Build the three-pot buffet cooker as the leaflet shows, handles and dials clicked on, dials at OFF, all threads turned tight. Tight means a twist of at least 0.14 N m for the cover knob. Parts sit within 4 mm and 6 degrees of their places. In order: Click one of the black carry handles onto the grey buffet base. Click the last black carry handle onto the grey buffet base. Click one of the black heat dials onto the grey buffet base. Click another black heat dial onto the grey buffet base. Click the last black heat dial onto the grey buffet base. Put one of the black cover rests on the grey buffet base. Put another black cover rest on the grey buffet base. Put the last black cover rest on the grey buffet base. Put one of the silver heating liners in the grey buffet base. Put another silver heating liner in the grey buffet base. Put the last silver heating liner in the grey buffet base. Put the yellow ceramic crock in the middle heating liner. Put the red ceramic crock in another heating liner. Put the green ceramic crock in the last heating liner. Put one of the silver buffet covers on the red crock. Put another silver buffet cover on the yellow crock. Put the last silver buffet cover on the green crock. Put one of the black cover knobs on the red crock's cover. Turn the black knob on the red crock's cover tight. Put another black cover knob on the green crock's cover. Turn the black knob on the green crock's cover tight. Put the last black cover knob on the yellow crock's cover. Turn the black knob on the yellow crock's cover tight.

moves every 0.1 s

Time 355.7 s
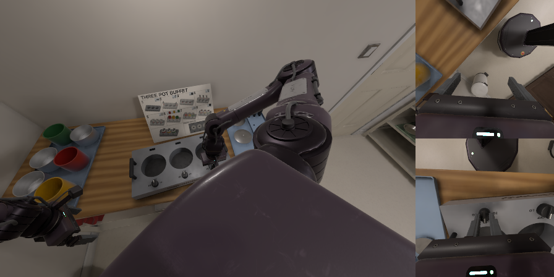C555 R508665319500600500404501471022e569558339 L397638253500600500576500435110e388531189 E451555

hold
hold
hold
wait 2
R501490500
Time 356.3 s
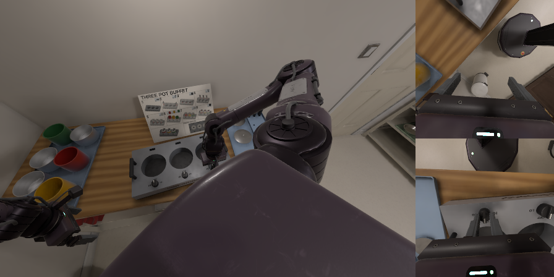C555 R508665319501600500404501471022e569558339 L397638253500600500576500435110e388531189 E451555

R501480502500502500500
R501476513501509500500
R502476527501518500500
R504479541502527501500
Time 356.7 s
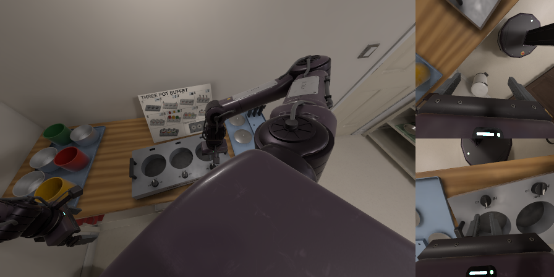C555 R508655328500600501400500490022e574554337 L397638253500600500576500435110e388531189 E451555

R506483551502534501500
R508488554502537501500
R510492553503538501500
R512493552503538502500
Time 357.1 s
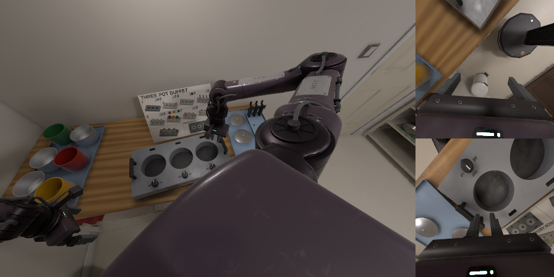C555 R512650352500600505412498547022e578551334 L397638253500600500576500435110e388531189 E451555

R515494550503538503500
R518495548503538503500
R520496547502538503504
R523496545502538504500
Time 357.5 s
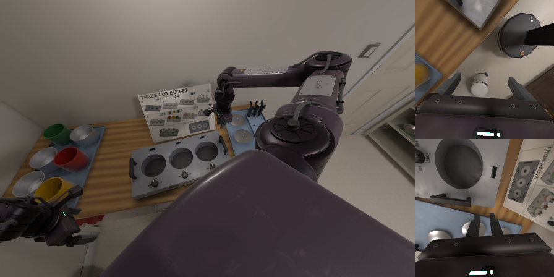C555 R521648375499600508454492588022e580550333 L397638253500600500576500435110e388531189 E451555

R525495543503537504500
R528494542503537504500
R529494540502538504500
R532493538502538505500
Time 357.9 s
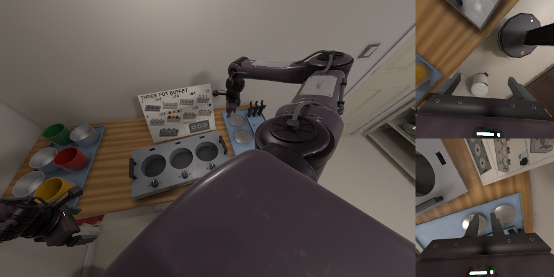C555 R533646394498599512511488599026e580550333 L397638253500600500576500435110e388531189 E451555

R534493536502537505500
R538493535502537505500
R540493534502538506500
R542494532502538507500
